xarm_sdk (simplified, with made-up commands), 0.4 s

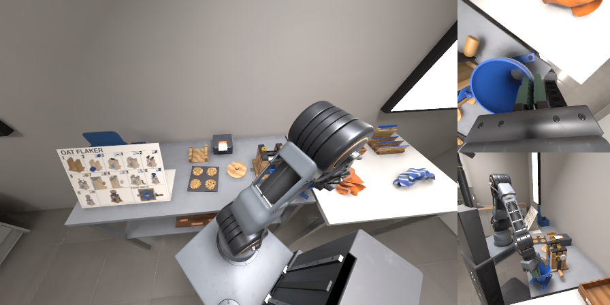R -38 -422 121, 4 -30 -95, -99 -11 0, 6. Base. Head -44 49. Camera -5 111 742, 47 -46 -76, -70 -72 0
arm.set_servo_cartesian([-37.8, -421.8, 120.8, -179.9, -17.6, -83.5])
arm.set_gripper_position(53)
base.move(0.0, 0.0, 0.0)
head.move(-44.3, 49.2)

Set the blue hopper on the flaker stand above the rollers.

arm.set_servo_cartesian([-12.3, -399.0, 204.2, -180.0, -17.6, -73.8])
arm.set_gripper_position(4)
